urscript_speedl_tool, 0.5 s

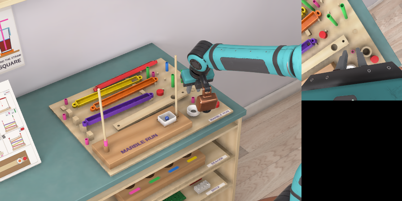R 113 1136 1509, -11 91 40, 97 0 26, 27. Camera 1209, -3 62 79, 100 4 0

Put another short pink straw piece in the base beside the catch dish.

speedl(in_tool([-0.001, -0.003, 0.002, 0.00, 0.00, 0.00]), a=5)
rq_move(193)
